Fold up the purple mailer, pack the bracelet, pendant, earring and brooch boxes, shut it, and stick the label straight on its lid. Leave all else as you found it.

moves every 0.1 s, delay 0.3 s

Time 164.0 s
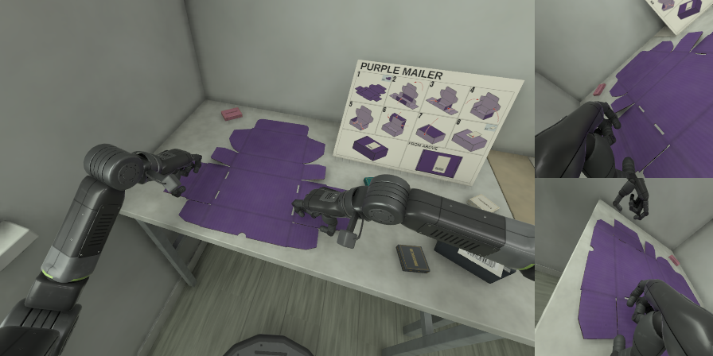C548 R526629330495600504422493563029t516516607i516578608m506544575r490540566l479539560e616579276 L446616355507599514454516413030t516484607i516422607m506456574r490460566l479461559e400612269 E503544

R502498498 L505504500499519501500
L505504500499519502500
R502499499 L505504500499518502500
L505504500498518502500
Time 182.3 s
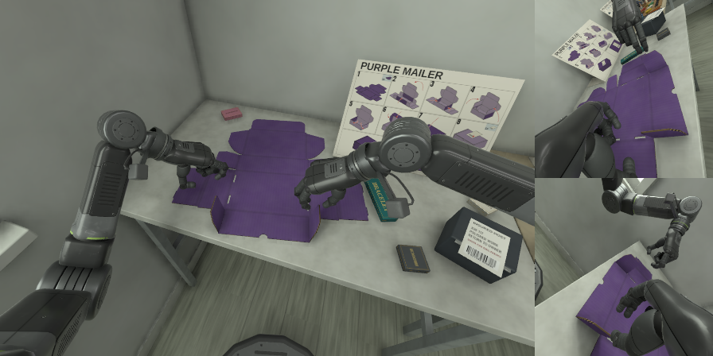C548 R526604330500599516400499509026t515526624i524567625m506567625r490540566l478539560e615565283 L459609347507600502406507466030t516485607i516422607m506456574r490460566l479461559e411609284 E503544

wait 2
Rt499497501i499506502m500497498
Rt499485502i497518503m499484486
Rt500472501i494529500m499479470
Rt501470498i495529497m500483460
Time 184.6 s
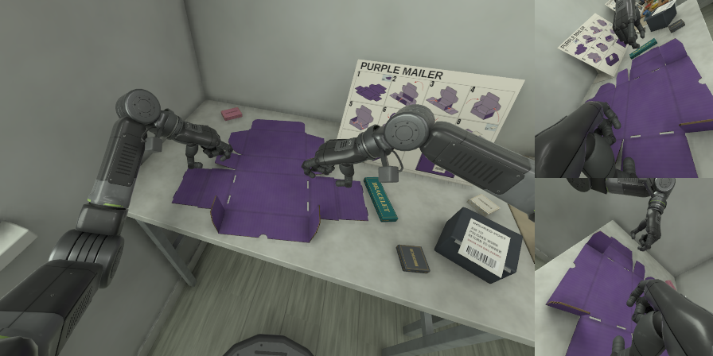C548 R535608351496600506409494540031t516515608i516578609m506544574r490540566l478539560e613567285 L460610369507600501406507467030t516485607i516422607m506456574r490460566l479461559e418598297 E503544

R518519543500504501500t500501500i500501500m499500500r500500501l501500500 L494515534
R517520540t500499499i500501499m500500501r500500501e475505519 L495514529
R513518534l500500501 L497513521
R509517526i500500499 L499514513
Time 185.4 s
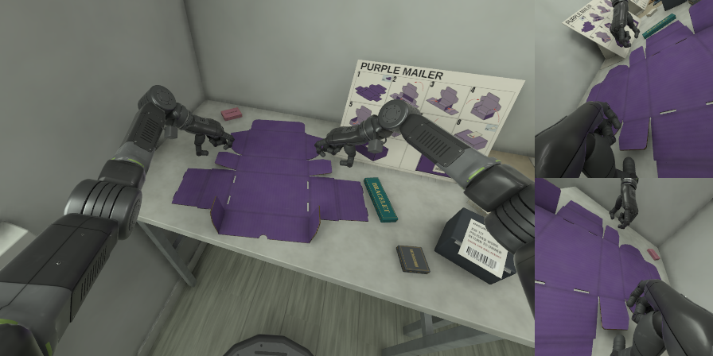C548 R547623381494600503415493552029t516516607i516577607m506544574r490540566l479539560e596573296 L457624391507600502406507467030t516485607i516422607m506456574r490460566l479461559e428582309 E503544

R499509501 L501506500
R499502499
hold
hold
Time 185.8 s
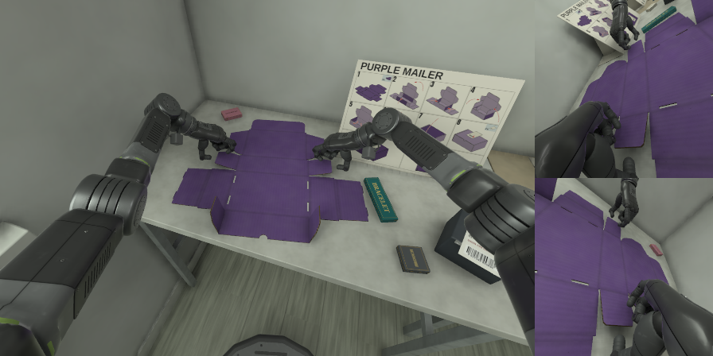C548 R547630383494600503415493551029t516516607i516578607m506544574r490540566l479539560e593576298 L458629393507600502406507467030t516485607i516422607m506456574r490460566l479461559e430581310 E503544

hold
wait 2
R499498499
hold
hold
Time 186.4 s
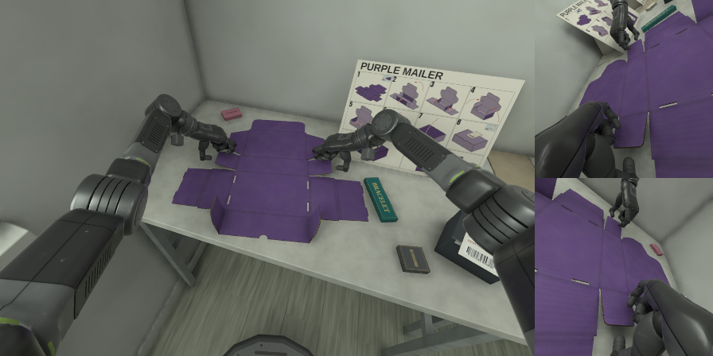C548 R546630383494600504415493552029t516516607i516578607m506544574r490540566l479539560e593576298 L458629393507600502406507467030t516485607i516422607m506456574r490460566l479461559e430581310 E503544

hold
R496499499 L503500498
R493500499 L507501497
R492501499 L508500497
R494500500 L506499497
R495499500 L505498498
R495498499 L505499498
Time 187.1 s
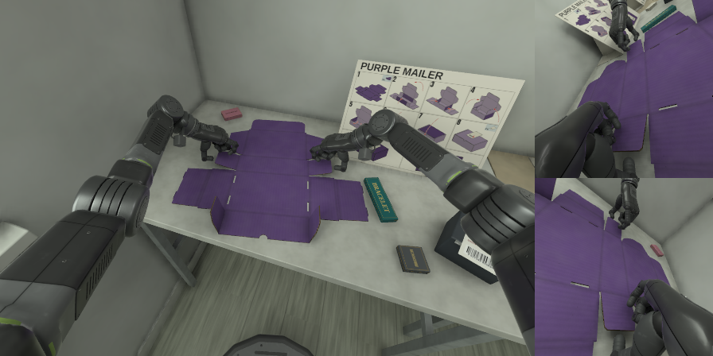C548 R544630383494600504415493551029t516516607i516578607m506544574r490540566l479539560e592576298 L460630392507600502406507467030t516485607i516422607m506456574r490460566l479461559e431582310 E503544

hold
R498498499 Lt500499500
R497496499t501500500 L502496498
R496492499 L504492498
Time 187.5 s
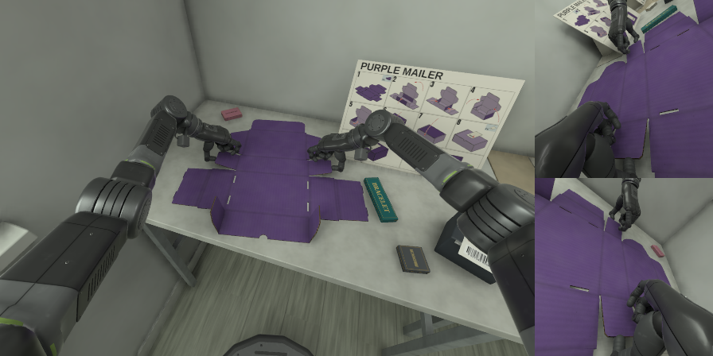C548 R543630384494600504415493551030t515516607i516578607m506544574r490540566l479539560e591576298 L462629392507600502406507467031t516485607i516422607m506456574r490460566l479461559e431583310 E503544

R494488499 L506488498
R492486500 L508486497
R490485500 L511485497t501499499
R487484500t501501500 L513484497
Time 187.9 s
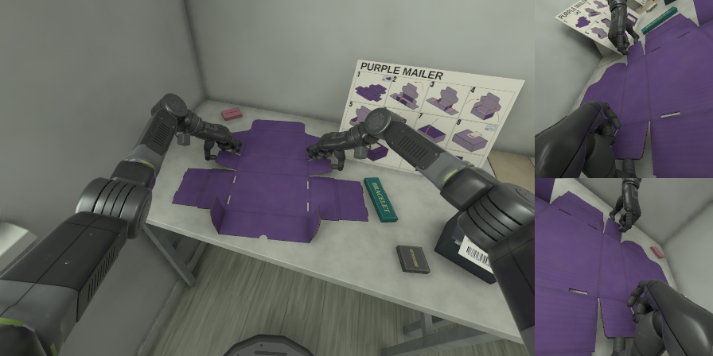C548 R542628384494600504415493551030t515515607i516578607m506544574r490540566l479539560e591575299 L463627392507600502406507467030t515485607i516422607m506456574r490460566l479461559e431583310 E503544

R484485500 L516485497t501499499
R482487500 L518487497
R480489501e490492507 L520489496
R479492501t502501499 L521492497500499500500
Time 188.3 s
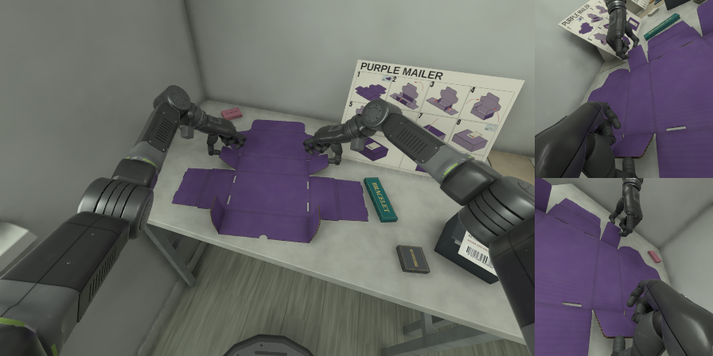C548 R537621384494600504415493551030t516516607i516578607m506544574r490540566l479539560e590572300 L468621392507600502406507467029t516484607i516422607m506456574r490460566l479461559e432583310 E503544

R478499502500504500500 L520501498500494500500
R480507503500508500500 L519510499500490500500
R482512503500512500500 L517515499500487500500t500501500
R484514503500514500500 L517514500501486500500
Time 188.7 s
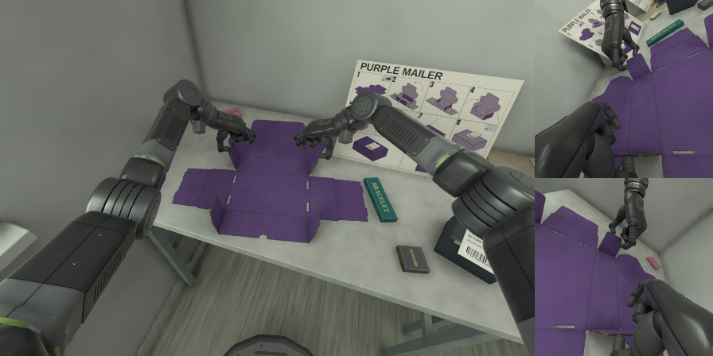C548 R529619385494600504415493553029t517517607i516578607m506544574r490540566l479539560e586570303 L476619391507600502407507464029t516483606i516422607m506456574r490460566l479461559e436584310 E503544

R486516503501515501500t499499500 L516515500502484498500
R487518504502516501500 L514520501502483497500
R490523504503516502500 L508523502503484495500
R493518504505515504500m500499500e503507497 L505515502504487495500
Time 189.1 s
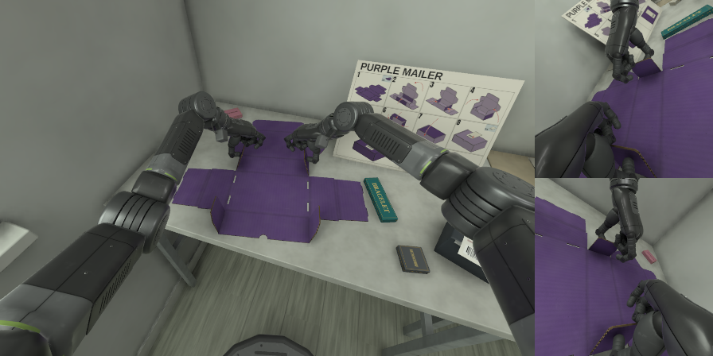C548 R522623388494600505427492568029t516516607i516578607m506544574r490540566l479539560e583572304 L484624392507600505416508447030t515484607i516422607m506456574r490460566l479461559e438592307 E503544

R497508500504509503500 L500502499502495498500
R501498498501502501500 L496489498499503502500
R506488497498496499500 L490479499497508504500
R510480497496491497500 L486476499497511504500
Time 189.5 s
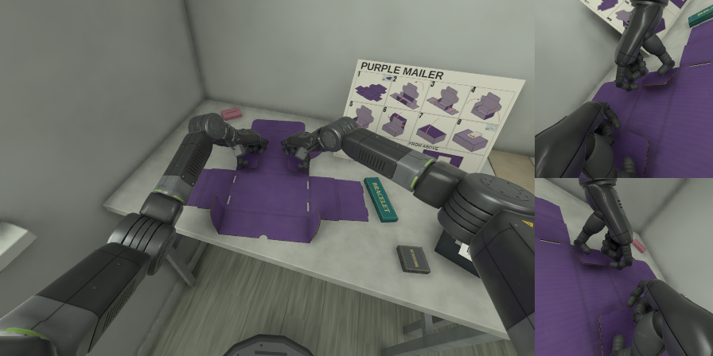C548 R519631389492599511441487580029t516516607i516578607m506543574r490540566l479539560e584574302 L486630392510599509426514434029t516484607i516422607m506456574r490460566l479461559e439599301 E503544

R513474496497489497500t500499500 L484472499498511503500
R514472495498489498500 L483469498499510502500
R517469494499490499500 L478469497499509501500
R519468493499491499500 L472473494499509500500
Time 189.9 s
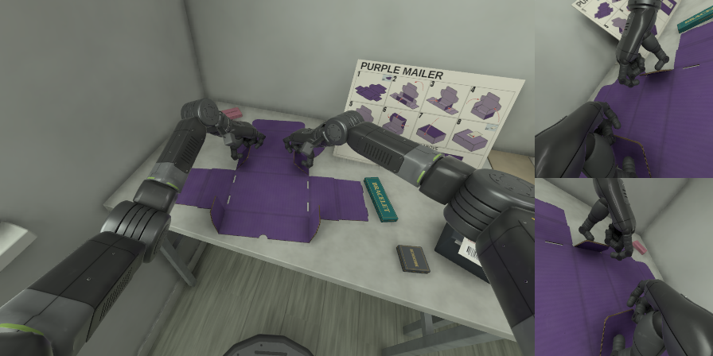C548 R522624388494600506433491574029t516516607i516578607m506543574r490540566l479539560e585571303 L481621392506600505418508444029t516484607i516422607m506456574r490460566l479461559e437592306 E503544

R526478486499491500500 L462487489500509500500
R532491479500491500500e528498485 L454501485500508500500
R538504473500492500500e534503479 L450510482500507500500
R541510469500492500500e534507475 L450512481500506500500
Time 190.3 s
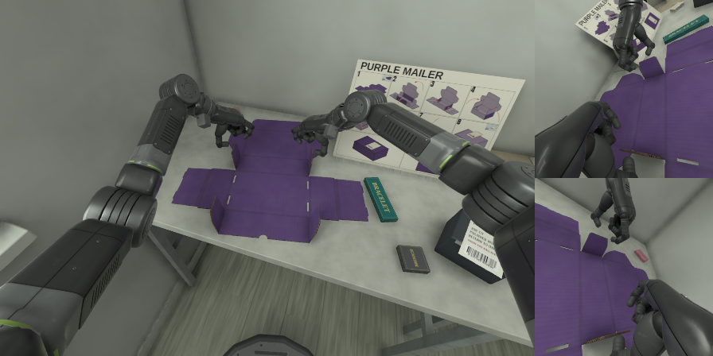C548 R531613384495600505424493564029t516516607i516578607m506543574r490540566l479539560e592567301 L469611389506600504411507455029t516484607i516422607m506456574r490460566l479461559e430587307 E503544

R540516467499493500500e532510472 L451515479499506500500
R537518466499494500500e530509470 L453517477499506500500
R526522465499495500500e525509472 L462523473
R516524466 L472525471500502500500
